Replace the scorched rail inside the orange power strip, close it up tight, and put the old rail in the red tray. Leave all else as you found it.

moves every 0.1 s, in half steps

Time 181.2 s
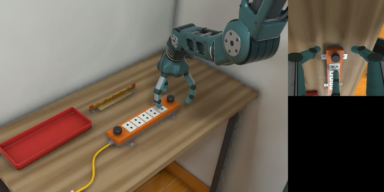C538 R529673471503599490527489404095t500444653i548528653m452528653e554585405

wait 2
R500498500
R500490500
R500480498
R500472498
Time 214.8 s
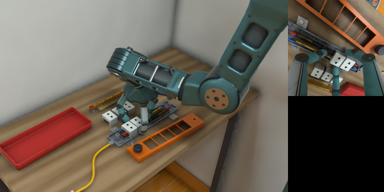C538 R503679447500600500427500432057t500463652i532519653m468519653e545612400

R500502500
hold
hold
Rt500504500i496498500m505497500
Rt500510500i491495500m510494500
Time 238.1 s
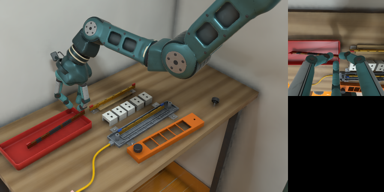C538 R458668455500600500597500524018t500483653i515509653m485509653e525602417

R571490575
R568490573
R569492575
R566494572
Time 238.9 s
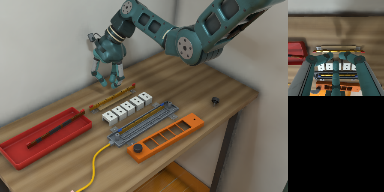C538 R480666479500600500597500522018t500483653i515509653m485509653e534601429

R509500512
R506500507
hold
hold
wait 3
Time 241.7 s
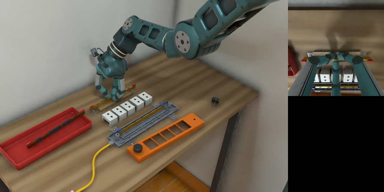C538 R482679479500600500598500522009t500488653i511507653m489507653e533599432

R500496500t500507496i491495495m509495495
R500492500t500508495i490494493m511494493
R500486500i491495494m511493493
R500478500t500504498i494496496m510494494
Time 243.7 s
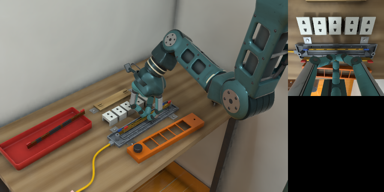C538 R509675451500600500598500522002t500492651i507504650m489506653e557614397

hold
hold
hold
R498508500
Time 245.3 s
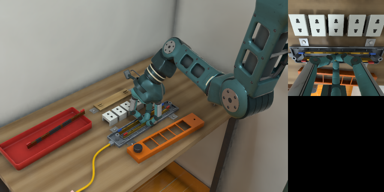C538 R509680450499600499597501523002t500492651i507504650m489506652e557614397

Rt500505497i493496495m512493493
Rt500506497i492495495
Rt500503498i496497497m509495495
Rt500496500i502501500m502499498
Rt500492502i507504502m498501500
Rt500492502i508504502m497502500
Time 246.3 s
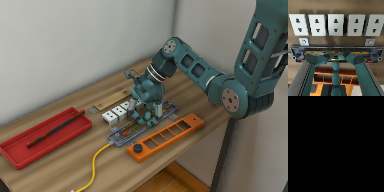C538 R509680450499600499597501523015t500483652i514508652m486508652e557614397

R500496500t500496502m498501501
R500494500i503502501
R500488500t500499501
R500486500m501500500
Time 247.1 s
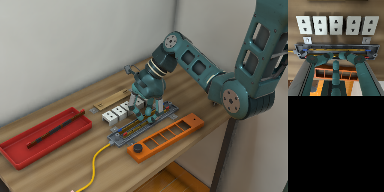C538 R509676450499600499597501523017t500483653i515509653m486508653e557614397

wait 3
Rt500502499i498499499m502499499
Rt500505498i494496497m506496497
Rt500503500i497499500m502499500
Rt500502499i497498499m503498499
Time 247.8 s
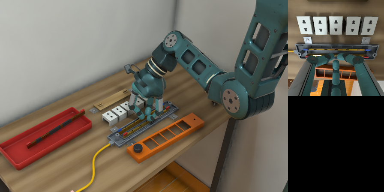C538 R509675450499600499597501523008t500487652i510506651m489506651e557614397

Rt500505498i494496497m506496497
Rt500501500i499499500m501499500
R497500503t500504499i495497498m504497498
R489502513t500498502i504502502m497502502
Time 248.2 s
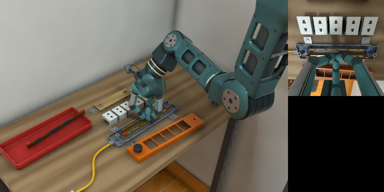C538 R509675450499600499597501523003t500489651i508505651m492505651e557614397

R485502520502500500500
R481502523
R486504516501502498500m498501501
R492508510t500499500
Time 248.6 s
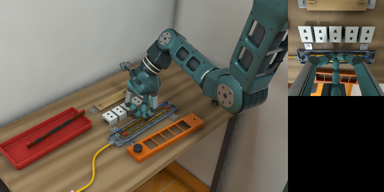C538 R505676455500600500597500523008t500488652i511506652m490506652e555613401

R500510502500500500500
R502512500
R500510500
R500510500
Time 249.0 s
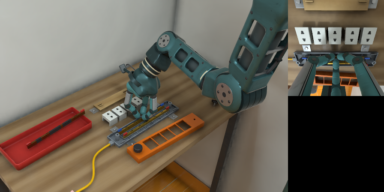C538 R505678455500600500597500523009t500487652i511506652m489506652e554613402

R500506500
R501504498
R503500495
R505500495
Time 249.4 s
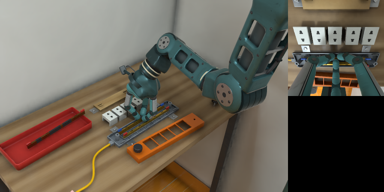C538 R505679454500600500597500523009t500487652i511506652m489506652e555613401

R505498497
R501496498
R500492500
R500490500
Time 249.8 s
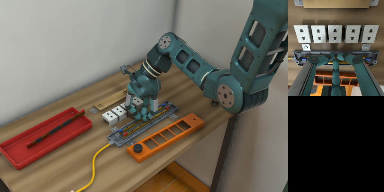C538 R506678454500600500597500523009t500487652i511506652m489506652e555614401

R500488500
R500486500
R500488500
R500492500
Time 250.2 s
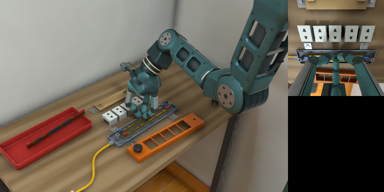C538 R506676454500600500597500523009t500487652i511506652m489506652e555614400

R500496500
R500498500
hold
hold
R500490500t500494500i505503500m495503500
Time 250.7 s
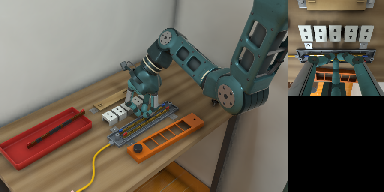C538 R506675454500600500597500523009t500487652i511506652m489506652e555614400

R496480499
R473476492
R445476485
R412476479
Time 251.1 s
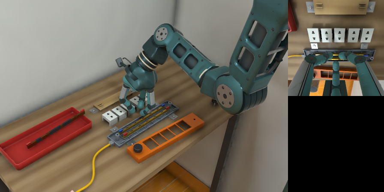C538 R501671452500600500597500523020t500481652i516509652m484509652e554613401

R390476474
R379480471
R379484469
R381488469500498500500
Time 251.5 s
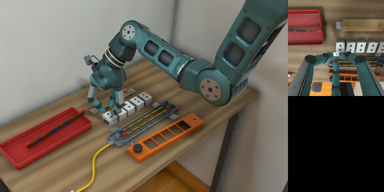C538 R478667447501600500597499523020t500481652i516509652m484509652e543611406

R383492470
R385498471
R394504473
R414506479
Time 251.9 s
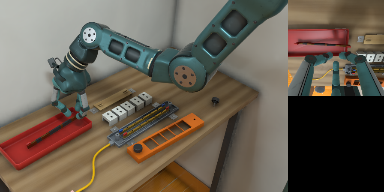C538 R454666441501600500597499523020t500481652i516509652m484509652e527605411

R436506483
R458504490
R472504495
R484504496
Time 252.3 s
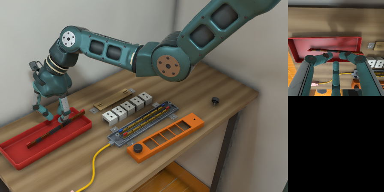C538 R444668438501600500597499523020t500481652i516509652m484509652e519600412

R491504498
hold
R498500500
hold
hold
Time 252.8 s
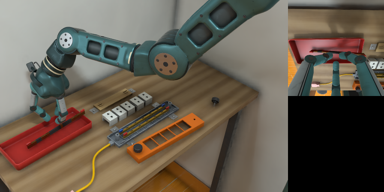C538 R443668438501600500597499523020t500481652i516509652m484509652e518600413

R500516502
R500532502
R500542502500502500500
R500540502
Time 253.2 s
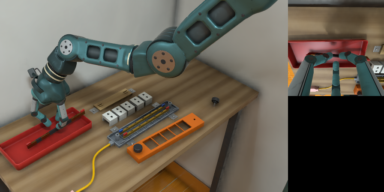C538 R443674438501600500597499523020t500481652i516509652m484509652e516599413

R502532500500502502500
R500522500
hold
R500502500
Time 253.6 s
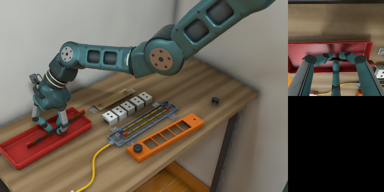C538 R443678438500600500598500522020t500481652i516509652m484509652e515598414

hold
hold
Rt500503500i498499500m502499500
Rt500505500i496498500m504498500
Rt500505500
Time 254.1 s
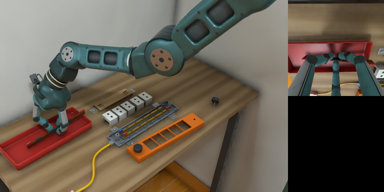C538 R443678438500600500598500522015t500485652i514508652m486508652e516598414

Rt500505500i496498500m504498500
Rt500504500i496498500m504498500
Rt500502499i497498499m503498499
Rt500506497i492496496m508495496
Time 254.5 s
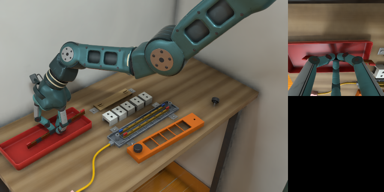C538 R443678438500600500598500522008t500488652i510506652m489506653e516598414

Rt500509495i488493493m513493492
Rt500509495i489493493m513492492
R500498500
R498494500
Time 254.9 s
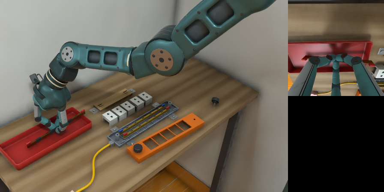C538 R443678438500600500598500522002t500492650i507504650m489506652e516598414

R495492495
R487490489
R479494481
R473498476
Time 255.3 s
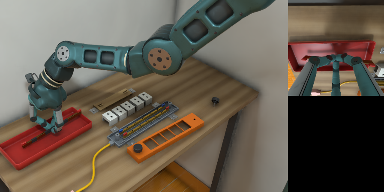C538 R440677436500600500598500522002t500492650i507504650m489506652e514597413

R478506479496498501500
R484508487493498506500
R495514495492498508500
R500518500492498510500
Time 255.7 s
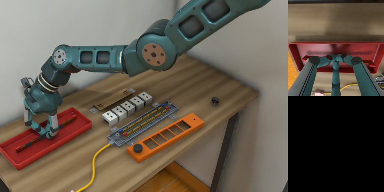C538 R437679433496600496597505523002t500492650i507504650m489506652e511595414

R500516502492498510500
R500512502494498508500
R500506500
hold
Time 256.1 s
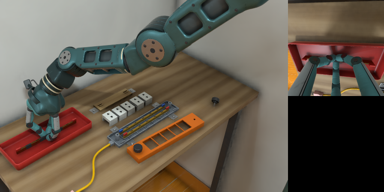C538 R437681433492599493597510524002t500492650i507504650m489506652e511594416

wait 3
R502502500
hold
hold
Rt500503498i495497496m510494494
Rt500490501i507504500m497501498
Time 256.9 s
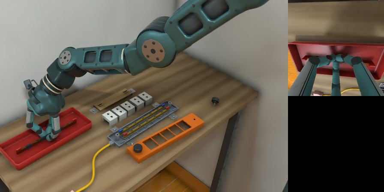C538 R437681433492599493597510524002t500492650i507504650m489506652e511594416

Rt500476502i520512502m484509500
Rt500472503i525514503m479512501
Ri521512503m479512502
Ri517510502m484509500
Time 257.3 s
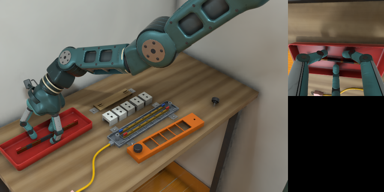C538 R437681433492599493597510524049t500464653i526515651m472516652e511594416

Ri514508502m487507500
Ri512507501m490506500
Ri510506502m492505501
hold
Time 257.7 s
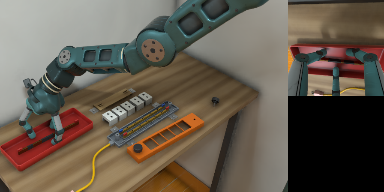C538 R437680433492599493597510524061t500463653i534520651m465520652e511594416

Rm495503501
Ri505503502m496502501
R503500497498500500500
R505486497i504502502m497502501
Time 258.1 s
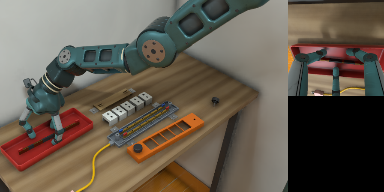C538 R437680433492599493597510524064t500463653i536521653m464521652e511594416

R504470499i503502502m498501501
R500456500i498499501m502499501
R510458506503486505500i495497499m505497500
R527472516507462513500i494497499
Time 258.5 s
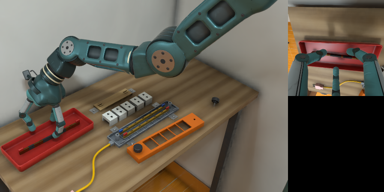C538 R439672434490599493595512530062t500463653i535520653m465520653e516599413

R549486531515434517500
R564492541520408515500
R574492547525394510500
R577492551531390507500
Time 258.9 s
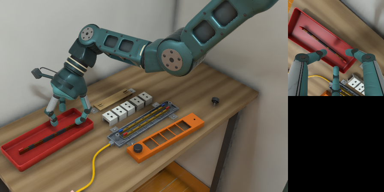C538 R452670442482598499556510582058t500463653i533519653m467519653e523601418

R577494551536390503500
R578496548539392500500
R578498546544392495500
R580500548547394492500
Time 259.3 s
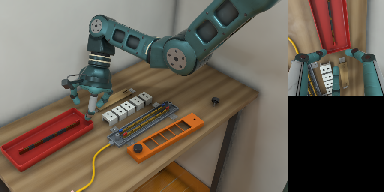C538 R467669452477596513483483597058t500463653i533519653m467519653e527602420

R578500548553394489500
R578502548554398484500
R578502548550398477500
R577502551540396463500
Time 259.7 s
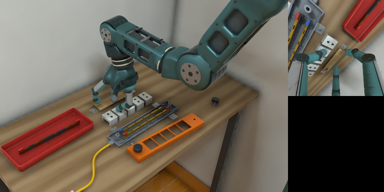C538 R483670462473593526423463552058t500463653i532519653m467519653e534607414

R575502553530396455500
R574504555523394453500
R575506553515396455500
R573506550510398458500
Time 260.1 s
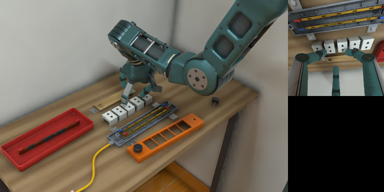C538 R499671472483596522403488480058t500463653i532519653m467519653e538609411

R563506544504410466500
R549506537499428473500
R534504528493448479500
R521504519489464482500
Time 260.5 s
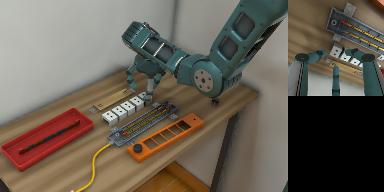C538 R508672479492599512421501438058t500463653i532519653m467519653e542610411

R512504514484478486500
R506502509480488487500
R501500506483494490500
hold
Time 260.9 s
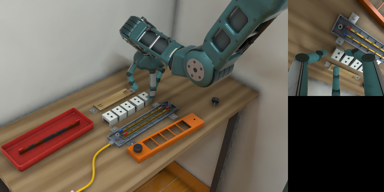C538 R510672480500600500427500432058t500463653i532519653m467519653e539607417

R500500500
hold
hold
R500520500
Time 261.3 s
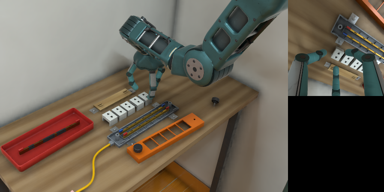C538 R510672480500600500427500432058t500463653i532519653m467519653e539607417

R500540500
R500542498
R498528499
hold
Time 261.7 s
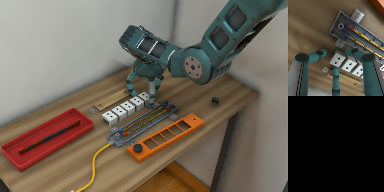C538 R510680480500600500427500432058t500463653i532519653m467519653e538607418

R500504500
hold
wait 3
R500498502
R499498502
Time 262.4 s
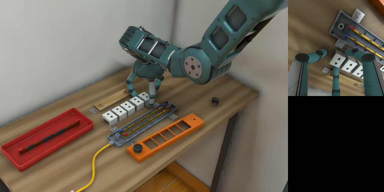C538 R510680480500600500427500432058t500463653i532519653m467519653e538607418

R499498502
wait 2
Rt500507500i494497500m505497500
Rt500512500i489494500m510494500
Rt500513500i489493500m511494500
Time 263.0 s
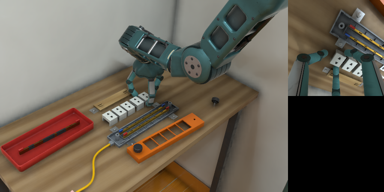C538 R510680480500600500427500432048t500468653i528516653m471517653e538606419

Rt500513499i488493499m511494499
Ri497498499m503498499
Rt500502498i492496496m507496496
Rt500503497i487492493m513493494
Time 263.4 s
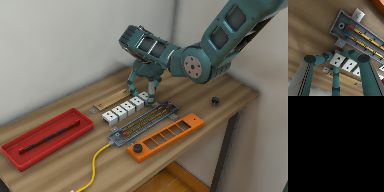C538 R509680480500600500427500432036t500481652i525515654m474515653e537606419

Rt500507495i481489490m519489491
Ri481489491
hold
R500498500t500504498i482490492
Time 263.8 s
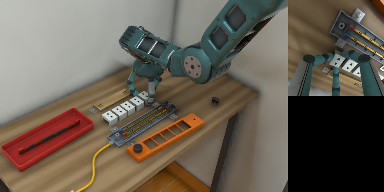C538 R510680480500600500427500432033t500483649i524514652m474515653e538606419

R500494500
R500488500
R500482500t500504499
R500474498
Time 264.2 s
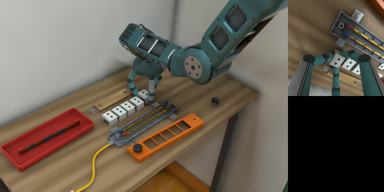C538 R509678480500600500427500432033t500483649i524514652m474515653e538607418

R500468500i482490492
R496468484i482490492
R487472458498500500500t500504498i482490492
R477478425i482490492m519490492
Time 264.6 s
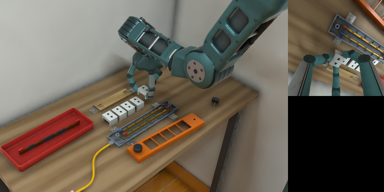C538 R508671476500600500427500432033t500483650i524514652m474515653e539608415

R468484405497500503500i482490492m519490492
R465492395i482491492m519490492
R464498392497500503500i482491492m519490492
R469504403i481491492m519490492
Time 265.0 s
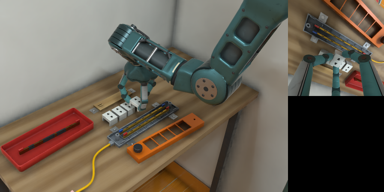C538 R502669456498600499427498432033t500483650i524514652m474515653e542611405

R474508422497500503500i481491492m519490492
R482508445i481491492m519490492
R486508462i481491492m519490492
R492508475i481491492m519490492
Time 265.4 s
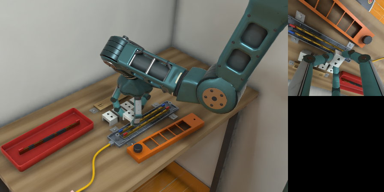C538 R497670443497600498427497432033t500483650i524514652m474515653e544612400

R497506486i481491492m519490492
R499502494498500500500i481491492m520490492
Ri481491492m520490492
Ri481491492m520490492
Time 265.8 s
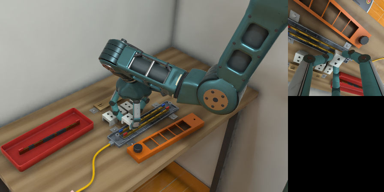C538 R497671441497600497427496432033t500483650i524514652m474515653e544612400

Ri481491492m520490492
Ri481491492m520491492
R500506500i481491492m520491492
R502514500i481492492m520491492
R501524498i481492492m520491492
